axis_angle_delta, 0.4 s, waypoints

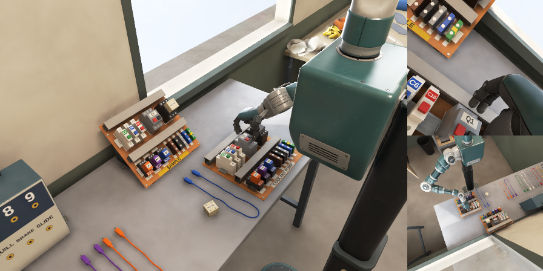R 404 -192 91, 3 -1 -100, 100 2 3, 50, tips 15 13 124, 24 78 125, 7 78 125, -10 41 59, -22 40 54. Base. Camera -97 597 883, 51 -56 -65, -75 -66 -3

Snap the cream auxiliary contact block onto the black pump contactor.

position: -2.0 8.1 2.3; rotation: -0.01 0.04 1.00 18.9; gripper: 5.0; thumb: 0.0 0.1 0.0; index: 0.0 0.1 0.0; middle: 0.0 0.0 0.0; ring: 0.0 0.0 0.5; little: 0.0 -0.1 0.3
base: 0.0 0.0 0.0
